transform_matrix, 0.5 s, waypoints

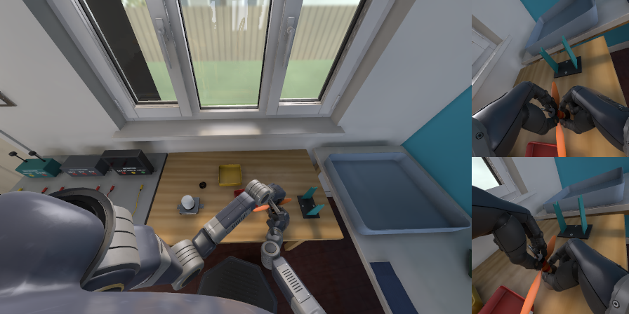R 434 -75 41, 72 45 -53, 53 -85 0, 4, tips 15 33 124, 16 59 125, 7 45 63, -10 43 56, -22 42 51. L 438 -71 85, 0 0 -100, -75 66 0, 14, tips 15 -31 124, 24 -59 126, 7 -61 125, -9 -40 58, -21 -40 52. Base. Camera 105 20 787, 61 17 -78, 27 -96 0
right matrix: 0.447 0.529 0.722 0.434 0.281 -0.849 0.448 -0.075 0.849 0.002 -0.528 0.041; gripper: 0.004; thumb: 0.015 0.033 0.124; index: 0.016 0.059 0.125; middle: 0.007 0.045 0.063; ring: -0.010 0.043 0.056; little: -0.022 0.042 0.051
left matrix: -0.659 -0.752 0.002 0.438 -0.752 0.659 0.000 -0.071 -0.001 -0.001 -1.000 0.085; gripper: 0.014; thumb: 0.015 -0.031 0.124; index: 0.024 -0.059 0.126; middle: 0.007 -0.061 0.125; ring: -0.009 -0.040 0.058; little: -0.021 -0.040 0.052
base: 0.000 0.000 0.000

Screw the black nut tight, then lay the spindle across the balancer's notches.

right matrix: 0.449 0.534 0.716 0.433 0.280 -0.845 0.455 -0.075 0.848 -0.004 -0.529 0.041; gripper: 0.000; thumb: 0.020 0.065 0.109; index: 0.023 0.026 0.107; ring: -0.011 0.043 0.055
left matrix: -0.989 0.146 -0.001 0.438 0.146 0.989 -0.001 -0.071 0.001 -0.001 -1.000 0.085; gripper: 0.000; thumb: 0.017 -0.049 0.118; index: 0.022 -0.048 0.122; middle: 0.006 -0.053 0.122; ring: -0.010 -0.040 0.058; little: -0.021 -0.042 0.051
